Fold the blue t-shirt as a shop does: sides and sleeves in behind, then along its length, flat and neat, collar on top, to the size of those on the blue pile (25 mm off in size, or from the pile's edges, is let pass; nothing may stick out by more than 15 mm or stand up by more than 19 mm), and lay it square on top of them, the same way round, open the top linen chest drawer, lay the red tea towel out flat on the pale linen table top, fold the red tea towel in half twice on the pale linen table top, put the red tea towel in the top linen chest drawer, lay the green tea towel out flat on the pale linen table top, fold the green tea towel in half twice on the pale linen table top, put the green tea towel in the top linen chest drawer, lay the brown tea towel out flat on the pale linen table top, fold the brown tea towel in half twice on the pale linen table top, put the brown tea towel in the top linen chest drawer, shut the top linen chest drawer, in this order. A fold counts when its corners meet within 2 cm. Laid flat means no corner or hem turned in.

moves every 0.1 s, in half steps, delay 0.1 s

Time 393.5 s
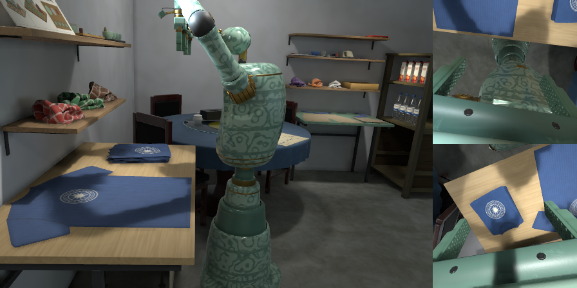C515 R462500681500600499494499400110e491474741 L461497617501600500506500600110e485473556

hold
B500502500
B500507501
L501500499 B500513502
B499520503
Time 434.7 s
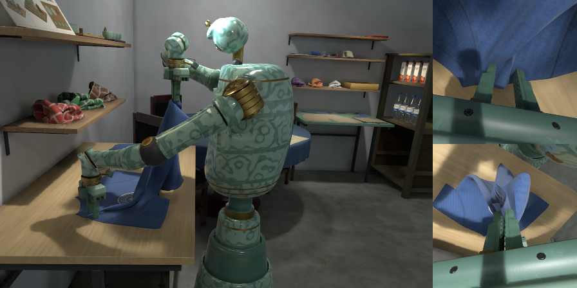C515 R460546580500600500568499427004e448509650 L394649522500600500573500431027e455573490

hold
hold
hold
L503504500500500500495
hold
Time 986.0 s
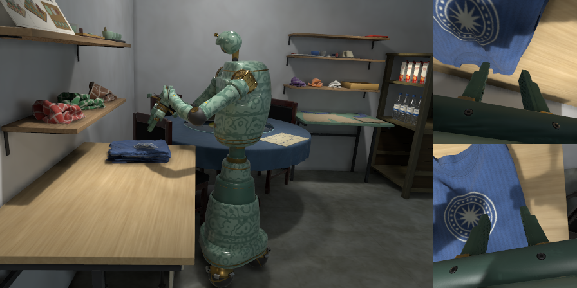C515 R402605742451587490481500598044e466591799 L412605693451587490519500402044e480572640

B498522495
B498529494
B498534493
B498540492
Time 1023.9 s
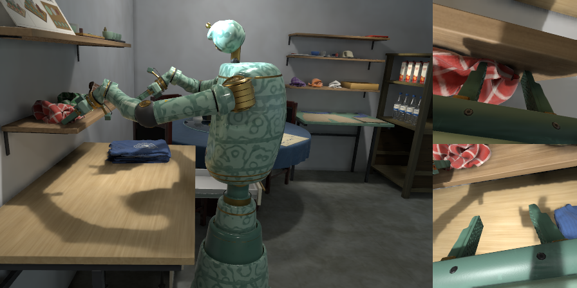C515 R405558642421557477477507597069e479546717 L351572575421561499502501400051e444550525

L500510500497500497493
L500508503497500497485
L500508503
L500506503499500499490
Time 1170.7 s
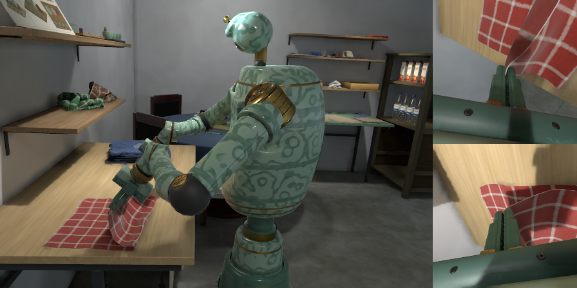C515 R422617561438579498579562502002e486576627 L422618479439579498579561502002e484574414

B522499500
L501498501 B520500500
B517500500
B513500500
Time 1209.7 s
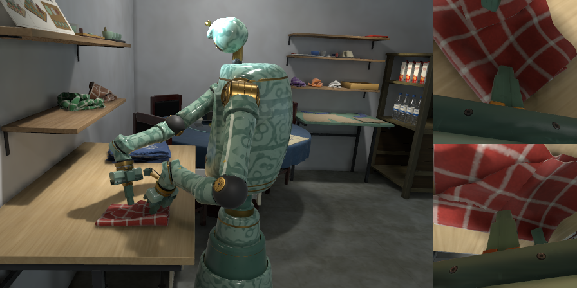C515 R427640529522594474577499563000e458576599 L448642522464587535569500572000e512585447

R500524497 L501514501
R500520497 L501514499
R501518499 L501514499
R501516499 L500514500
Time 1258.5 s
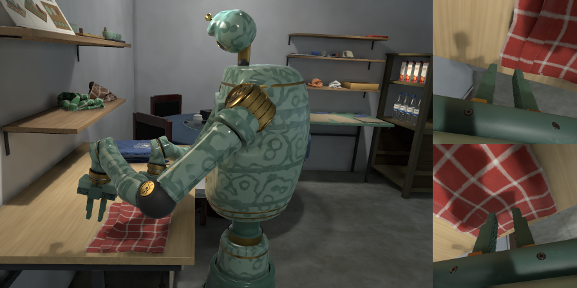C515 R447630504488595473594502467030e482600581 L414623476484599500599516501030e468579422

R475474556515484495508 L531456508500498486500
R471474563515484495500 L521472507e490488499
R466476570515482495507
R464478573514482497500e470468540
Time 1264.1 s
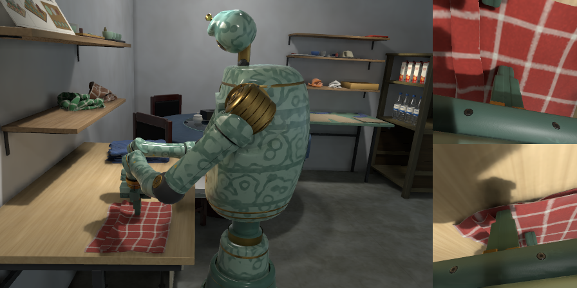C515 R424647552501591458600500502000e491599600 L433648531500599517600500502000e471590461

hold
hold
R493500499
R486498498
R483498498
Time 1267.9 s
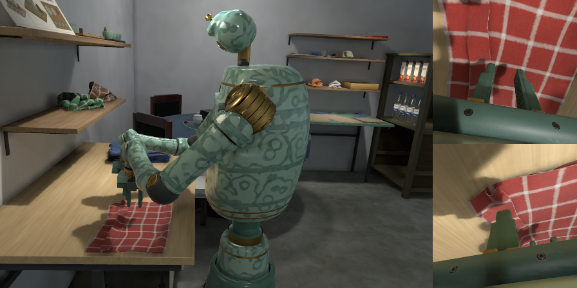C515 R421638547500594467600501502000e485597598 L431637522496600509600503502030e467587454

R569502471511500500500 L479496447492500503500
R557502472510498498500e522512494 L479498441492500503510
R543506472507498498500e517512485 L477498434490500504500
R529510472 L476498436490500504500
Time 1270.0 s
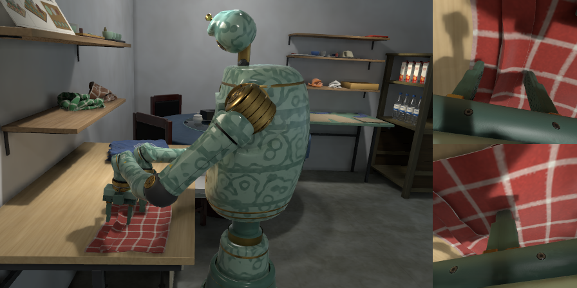C515 R436648535500597474600500503000e493602592 L420647509488599500599512502059e467587450

hold
hold
L496500499
L492500500
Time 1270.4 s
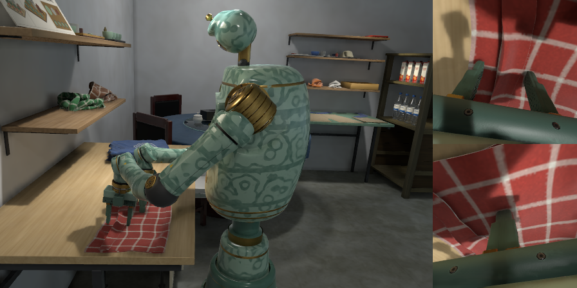C515 R436648535500597474600500503000e493602592 L420647509488599500599512502060e467587450

L489500500
L489500500
L490500499
L490500499
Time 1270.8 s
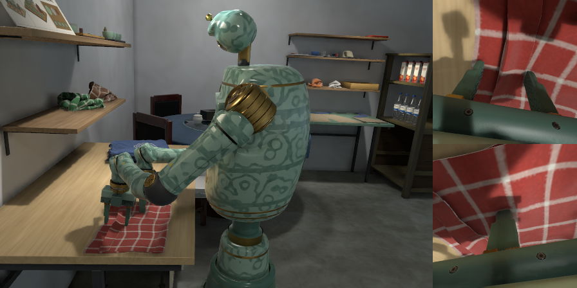C515 R436648535500597474600500503000e493602592 L418647509488599500599512502060e466586451

L492498500
L493496502
L494494500
L494492500
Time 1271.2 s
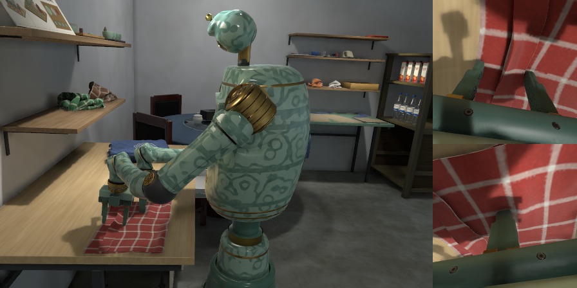C515 R436648535500597474600500503000e493602592 L416647509488599500599512502059e466586452

L494492500
L494494500
L494494500
L493492499
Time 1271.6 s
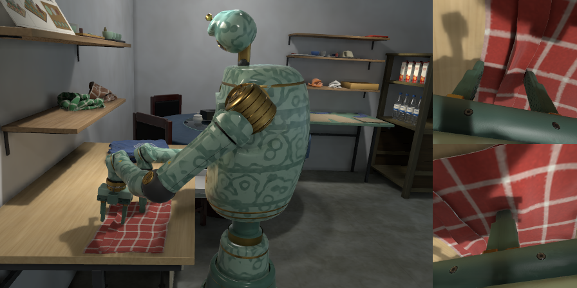C515 R436648535500597474600500503000e493602592 L415646509488599500599512502059e465585452

L492490500
L492492500
L493492502
L493492499
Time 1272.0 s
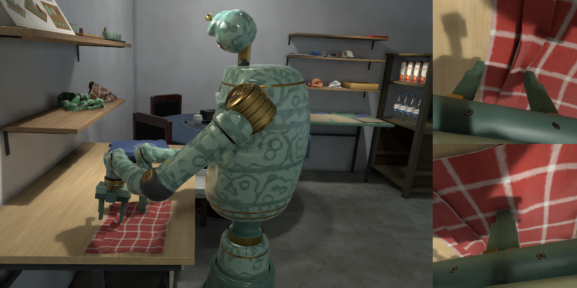C515 R436648535500597474600500503000e493602592 L414644509488599500599512502059e464584453

L496494499
hold
hold
R501492501503500500510 L521494501500500497506
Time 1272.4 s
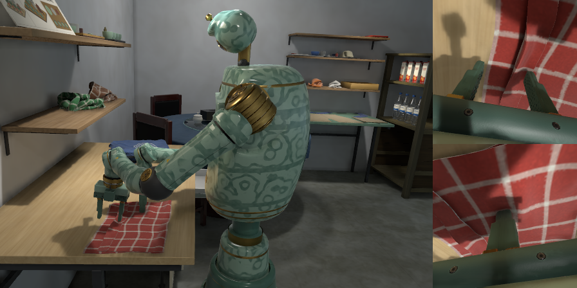C515 R436648535500597474600500503000e493602592 L413643509488599500599512502059e464583453

R503480503506500500500 L542490499501500496511
R503472503506500500500 L551488499500500494500
R506472506507500498517 L555488500500500494505
R507474515508500500500e494498503 L555488500500500494500
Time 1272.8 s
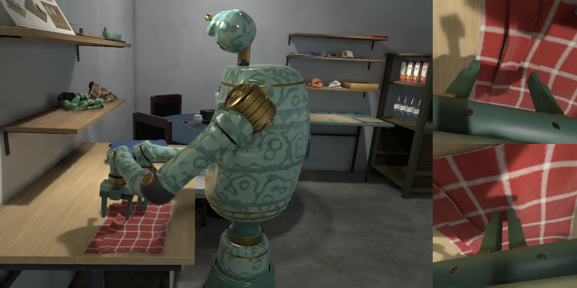C515 R437644535500597477600500502024e491601593 L421641509491600500600509502076e466586449

R508478527513500501523 L554490499498500493505
R512480545514500500500 L554490499500500492500
R514480563517500500521 L554488501501500493505
R516482582517500500500 L554490501500500494500e515512493
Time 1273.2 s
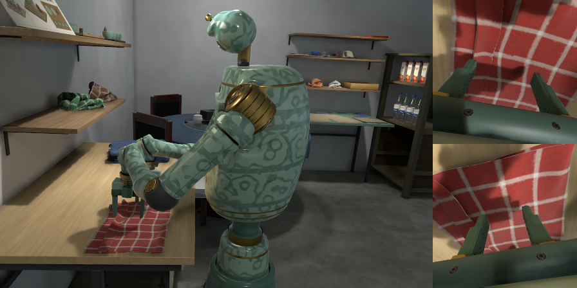C515 R439640543500599487600500502064e492600599 L432639509495600501600505502086e469589445

R518486589517500500518 L550490500498500493504
R519488593514500500500e524478562 L547490500498500493500
R518490591513500498500e527478559 L541492500500500494500
R511494558508500500500 L525496499
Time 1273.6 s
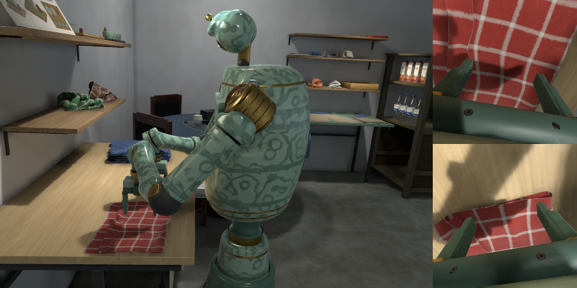C515 R442636562500600497600501502090e496595611 L442636509499600500600501502089e471590443

R505498521 L510498498
R501500501501500499500
hold
hold
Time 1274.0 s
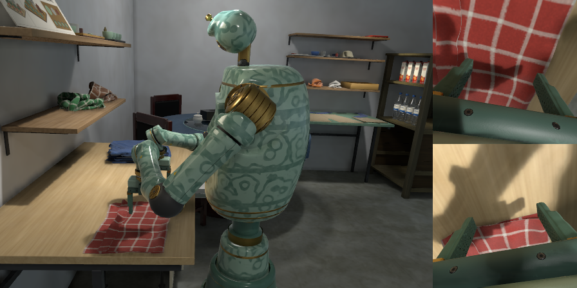C515 R443636566500600500600500502090e497594613 L444636509500600500600500502089e472590443

B500501500
B499507500
B497519500
B495531499
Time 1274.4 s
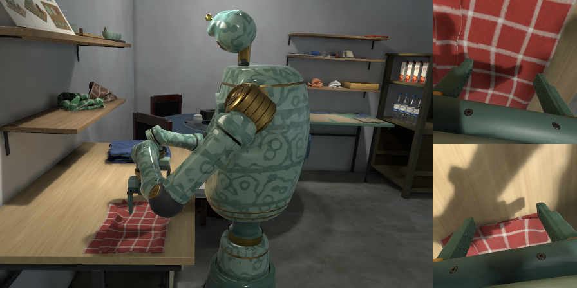C515 R443636565500600500600500502090e497594609 L445636507500600500600500502089e472590439

B494539499
B494542499
B494539499
B495531499
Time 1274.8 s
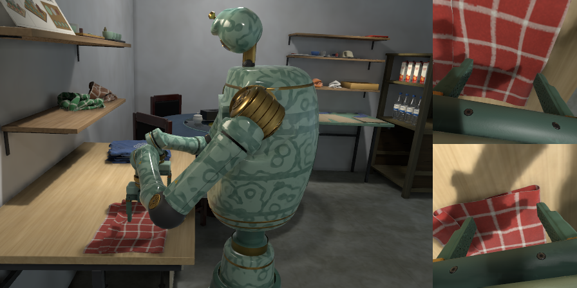C515 R446636548500600500600500502090e501594593 L448636491500600500600500502089e475590423

B497520500
hold
hold
hold
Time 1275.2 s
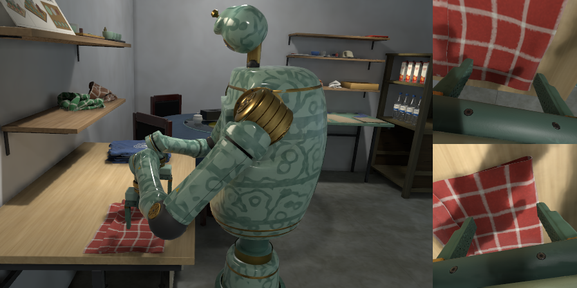C515 R448636541500600500600500502090e501594588 L449636484500600500600500502089e476590418

hold
hold
R493512499 L493512499
R483526500 L483526500
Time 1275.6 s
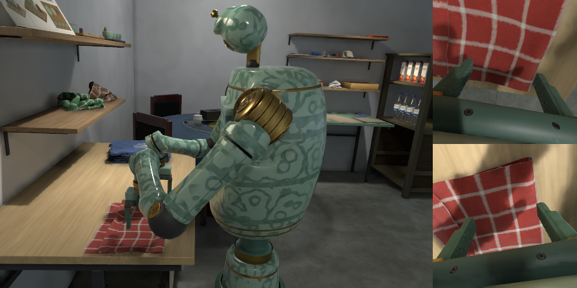C515 R448636541500600500600500502090e501594587 L449636484500600500600500502089e476591418

R480530498 L482530499
R483526498 L484528499
R489524497 L490524499
R493522499 L494520500500498500500
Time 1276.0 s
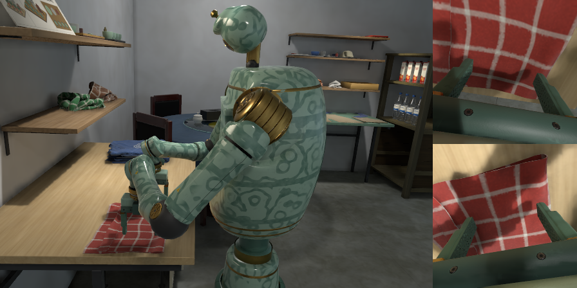C515 R444642541501600500600499502090e501596584 L445643484500600500600500502089e477592420

R497518500 L497518500
R500516500 L499516499
R500514500 L500514500
R500512500 L500514500
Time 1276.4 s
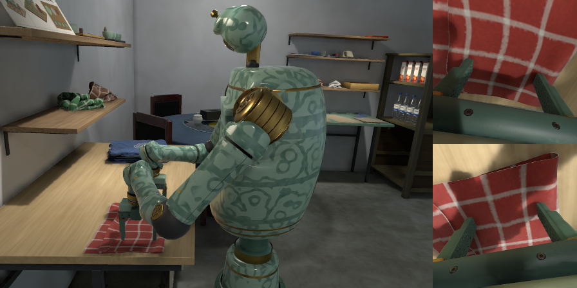C515 R443647541501600500600499502090e502597583 L444647484500600500600500502089e478592420

R500510500 L500512500
R500510500 L501508499
L501504499
hold
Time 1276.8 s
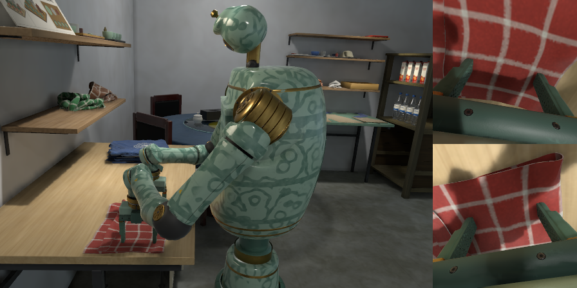C515 R443649541500600500600500502090e502597583 L444648484500600500600500502089e478593421

hold
hold
R496502502500494503500 L507504501500494500500
R490502502500488503500 L513504504500488500500
R485502505501486501500 L517504505500486500500
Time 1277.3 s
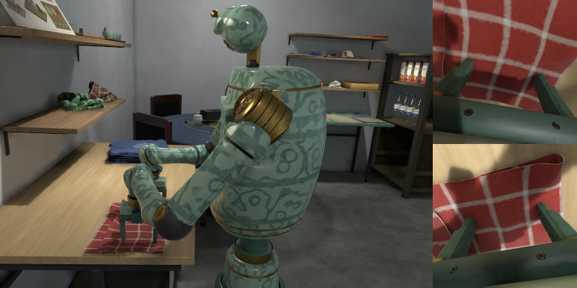C515 R442649541500600500600500506090e501597583 L445649484500600500600500506089e479593421

R482502505500484500500 L520504508500484500500
R479502505499480501500 L521504509500480500500
R476502505500476503500e489500495 L523504511500476500500
R475502503500476503500 L526504513500476500500
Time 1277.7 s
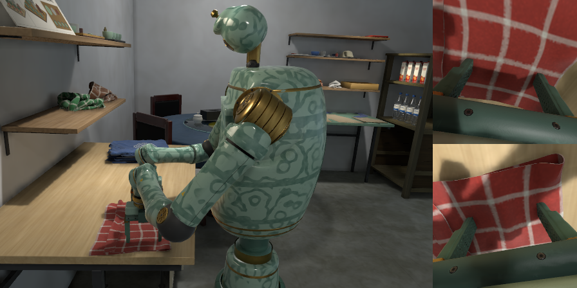C515 R438649542501600500598499520090e498596582 L449648486500600500598500520089e481595421

R473502502500474503500 L527504515500474500500
R470502502500474503500 L526504516500474500500
R472502501500472503500 L527504518500472500500
R472502498500472503500 L526504519500472500500
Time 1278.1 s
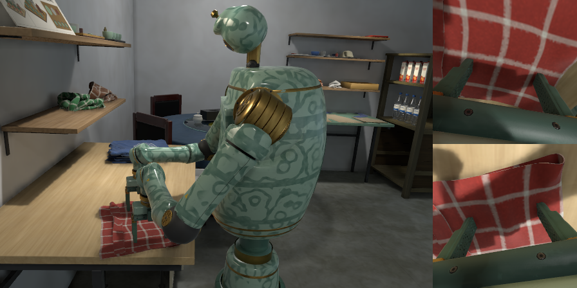C515 R433649542501600500593499538090e493595581 L454648489500600500592500538089e484597424

R472502498500472503500 L525504521500472500500
R472502495500474503500 L522504521500474500500
R473502494500474503500 L522504521500474500500
R476502494500474503500 L519504521499474499500
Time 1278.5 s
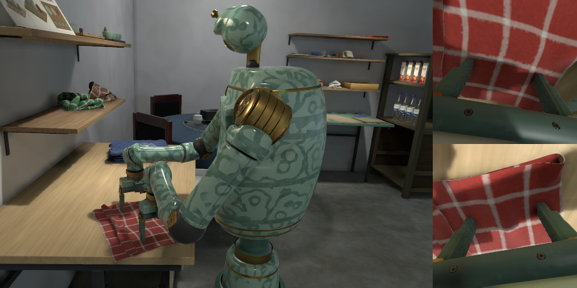C515 R427649541501600501583499555090e488594579 L459648493500600501583500555089e487599427

R476502494500476503500 L519504521499476499500
R479502493499480501500 L515504519500478500500
R481502493499482501500 L513504518500482500500
R486502492500482503500 L510504515500484500500
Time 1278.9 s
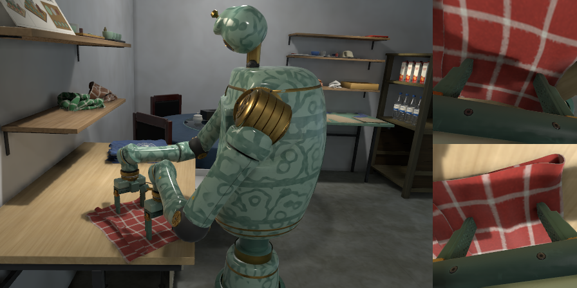C515 R423649540501600501574499567090e484593576 L461648497500600500574500567089e489600431

R487502493500486503500 L510504512500486500500
R491502495499492501500
R496502499 L504504504500496500500
hold
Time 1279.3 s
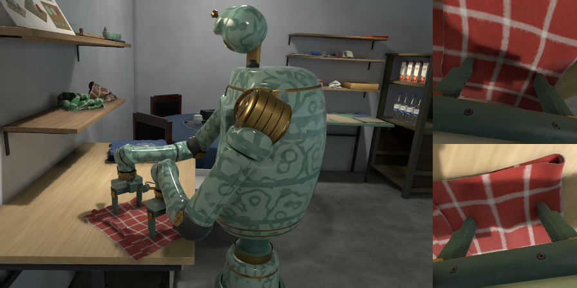C515 R421649539501600501569499572090e483592575 L462648499500600500569500572089e490600433

hold
R496502496499494501500 L504504504500494500500
R490502490499488501500 L507504507500488500500
R485502486499484501500 L509504508500484500500
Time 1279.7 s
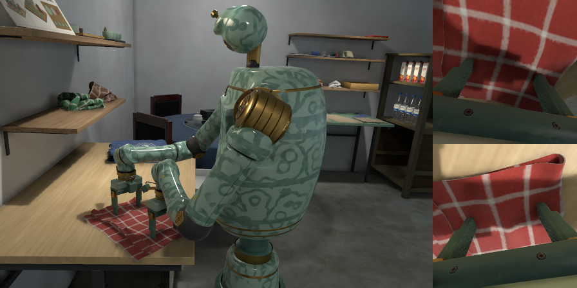C515 R420649538501600501566499575090e482592574 L463648500500600500566500575089e490600434

R485502483499482501500 L510504510500482500500
R484502479499480501500 L510504512499480499500
R481502476499478501500 L510504515499478499500
R482502475499476501500 L509504517500476500500
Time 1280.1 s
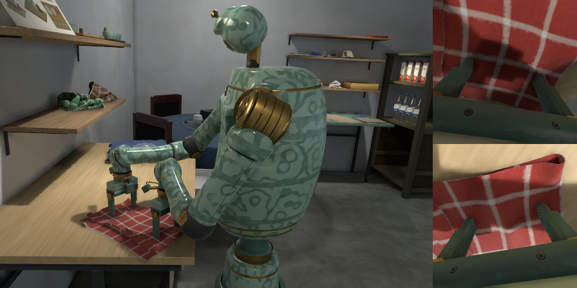C515 R417649534501600501555499583090e478591571 L465648503500600500555500583089e492601437

R482502472499474501500 L509504517500474500500
R482502469499474501500 L508504518500474500500
R482502469499474501500 L508504518500472500500
R482502467499472501500 L505504518500472500500
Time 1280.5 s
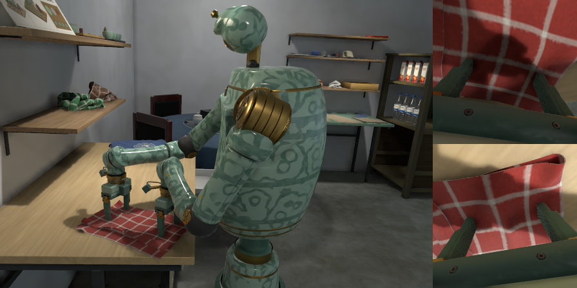C515 R413649528501600501539499592090e474589566 L466648506500600500538500592089e495602441

R484502468499472501500 L503504520500472500500e503496517
R485502466499474501500 L502504518500472500500e492492512
R488502466497474503500 L502504518500474500500e490492510
R489502468499476501500 L500504517500476500500e488492510
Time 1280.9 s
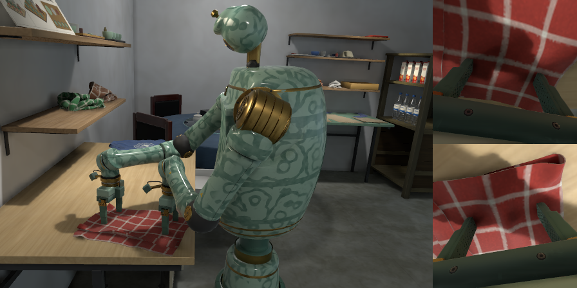C515 R410649522500600501520499598090e470587560 L466648510500600500520500598089e494600444

R491502469499476501500 L499504516500476500500e482490508
R491502472499478501500 L498504514500478500500e483490506
R494502472499482501500 L496504513500480500500e486490506
R495502476499484501500 L497504511501482499500e489492506
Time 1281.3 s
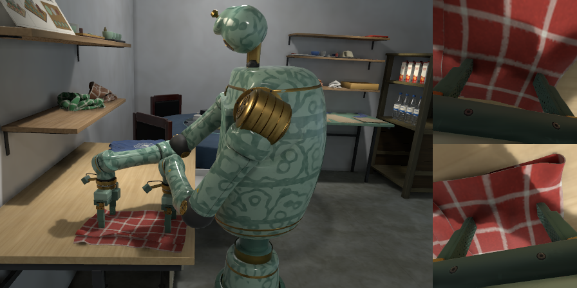C515 R408649516500600501505499600090e468586555 L466648513500600500504500600090e491598446

R497502477497486500500 L496504507500486500500e489494503
R498502479 L498504496500492500500e493498493
R499502477 L501504484
R501502473 L501504473
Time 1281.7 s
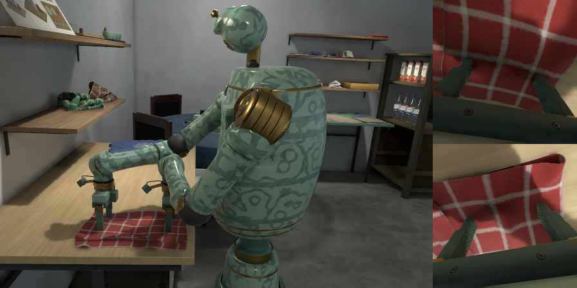C515 R408649511500600501498499600090e467585552 L466648513500600500498500600089e489598445

R502502469 L501504467
R500502465 L500504465
R500502462 L500504462
R503502459 L502504458
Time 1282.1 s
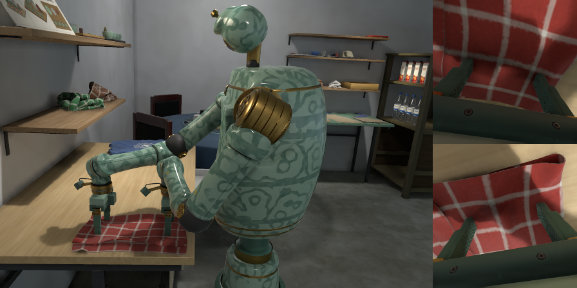C515 R408649505500600501498499600090e466584546 L466648506500600500498500600089e490600439

R503502456 L502504455
R502502455 L500504453
R502502455 L500504453
R502502455 L500504453
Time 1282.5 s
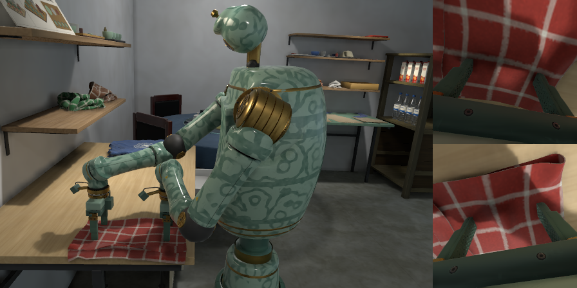C515 R408649496500600501498499600090e465582539 L466648497500600500498500600089e492601430

R502502455 L502504455
R502502458 L503504456
R502502460 L502504458
R500502462 L500504462
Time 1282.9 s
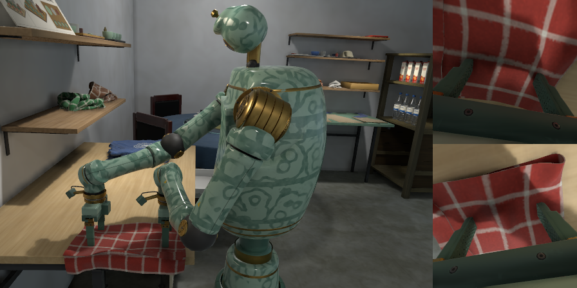C515 R408649487500600501498499600090e464579531 L466648489500600500498500600089e493602422

R502502466 L499504466
R501502470 L501504470
R501502476 L502504474
R501502484
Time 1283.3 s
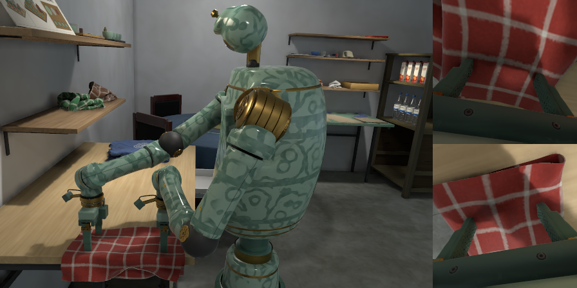C515 R408649481500600501498499600090e463576525 L466648483500600500498500600089e494602417

hold
hold
hold
hold
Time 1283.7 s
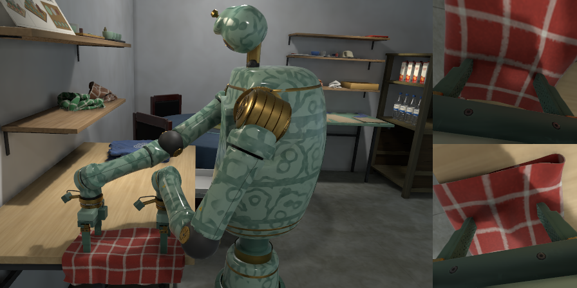C515 R409649481500600501498499600090e463576524 L466648482500600500498500600089e494602416

hold
hold
R500502508 L502504504
R500502514 L500504511
